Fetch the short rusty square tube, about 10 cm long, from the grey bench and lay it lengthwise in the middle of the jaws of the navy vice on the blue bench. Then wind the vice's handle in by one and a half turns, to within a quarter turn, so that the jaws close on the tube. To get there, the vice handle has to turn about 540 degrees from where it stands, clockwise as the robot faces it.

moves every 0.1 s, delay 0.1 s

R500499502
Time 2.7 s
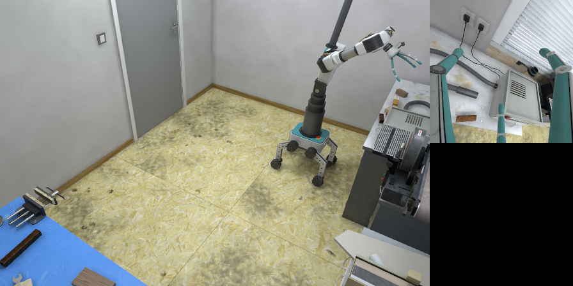C537 R831746792565550443437493422175t500404700i583548700m417548700e738688761

R501502500504497500500t500506500i495497500m505497500
R502507498511492500500t500512500i490494500m510494500
R503514495519486500500t500512500i490494500m510494500
R504518492526481498500t500511500i491495500m509495500
R503521492531477495500t500511500i490495500m510495500
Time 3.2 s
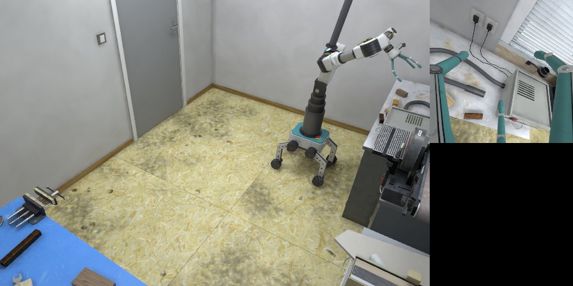C537 R832749792569555453443501418157t500415700i574542700m426542700e733693754

R503524492534475491500t500504501i495497501m505497501
R502528493536476487500t500515501i481489502m519489502e428586448
R501532495537478484500t500503499i498499499m502499499e430586462
R501536498538482481500t500507500i491495500m509495500
R501538501539487479500t500495499i507504498m493504498
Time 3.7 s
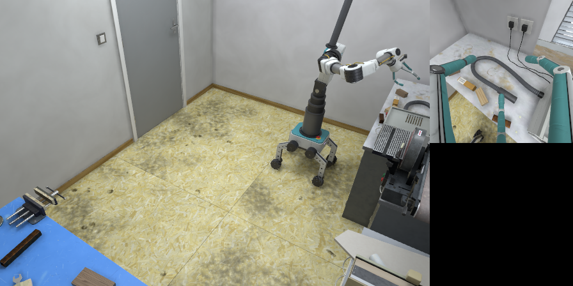C537 R835762792583554513478553418123t500431700i558534701m442534701e708724730

R501537502537493480500
R500532503531498483500
R500527504526501485500
R500523508523502488500
R500520511519502491500
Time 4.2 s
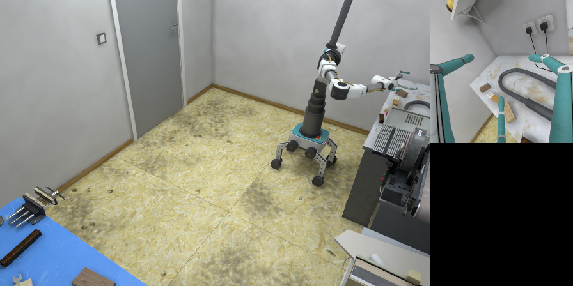C537 R835774794591519537502587451132t500427700i563536699m437536699e692751726

R499515511515503494500e493561510
R499513511512503495500
R499511508511504496500
R500511507511504497500
R500511506511504497500e492548518
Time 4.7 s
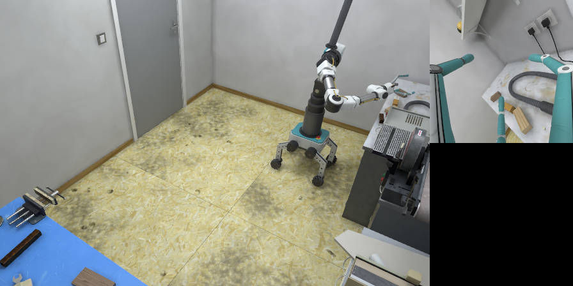C537 R835779796593503536508595471132t500427700i563536699m437536699e689776730

R500510506510504497500e493543519
R500510506511505497500e493543522
R500513507513507499500
R500517507516510501500
R500520506518512503500e490576559
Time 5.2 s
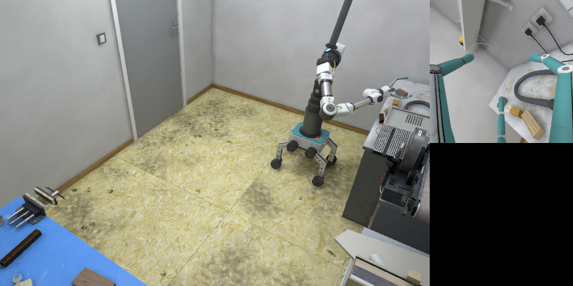C537 R836783798596495529509599487132t500427700i563536699m437536699e687797739

R500522504519515505500e493575570
R501525502520519513500e503573582
R502529499521522522500
R503529498519522531500
R502527498516520537500e566526546
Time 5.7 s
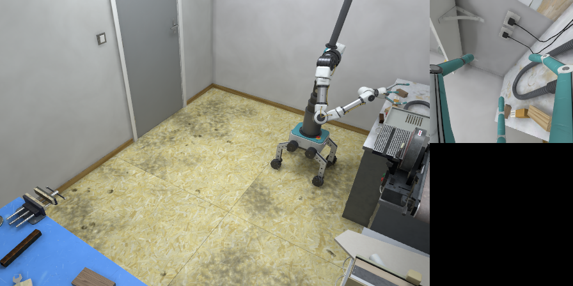C537 R837795797600507505492599515133t500427700i563536699m437536699e687829769

R499525500510516541500e581501512
R494522502505512543500e587481488
R487518502500508542500e581462466
R483514501498505539500e571448452
R479509498496503535500e558441448
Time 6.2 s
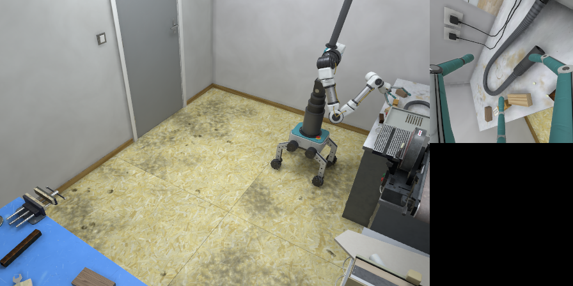C537 R834809796579560489445578531133t500427700i563536699m437536699e717830777

R478505497496501531500e546443456
R479500500497500527500e536447464
R481498501498499522500e526450468
R487498501499499514500e515465477
Re506481487
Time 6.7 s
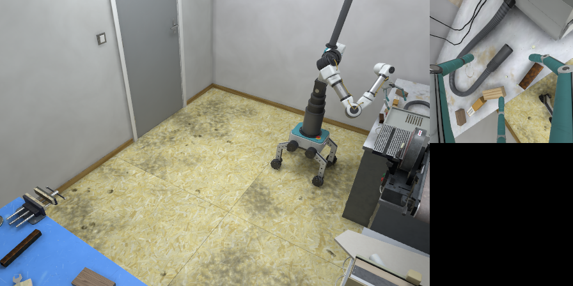C537 R824812795550585484419552528133t500427700i563536699m437536699e737807759

hold
hold
hold
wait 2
R500498503
hold
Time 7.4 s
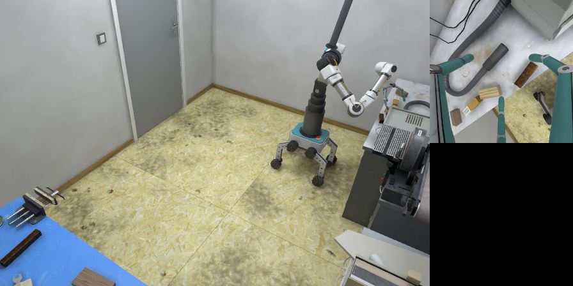C537 R823812795547587485417549528133t500427700i563536699m437536699e739803756

hold
hold
R499500502
R499509501e491498494
R499520501499501500500e485497489
R498529500e480496485
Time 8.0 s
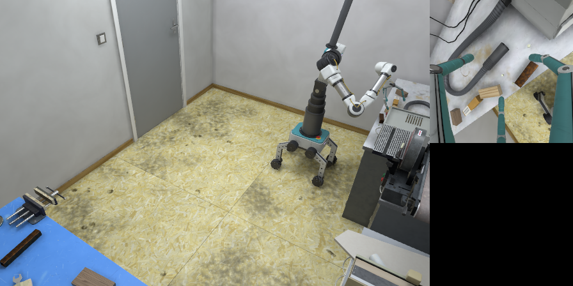C537 R823813796547587485417549528133t500427700i563536699m437536699e739803756

R498533501e479496485
R498532501e480494485
R498530501500501500500e483492486
R499525501e487489486
R499520501e490489487
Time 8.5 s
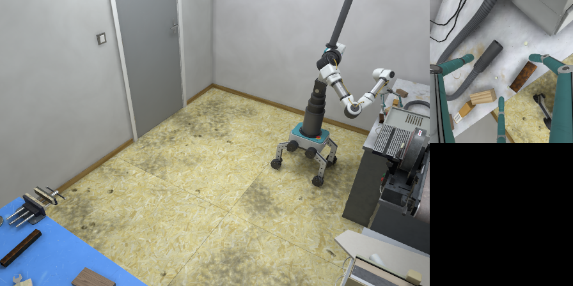C537 R822826795546587483418549528133t500427700i563536699m437536699e732800750

R499512501e493491491
R499506501
hold
hold
hold
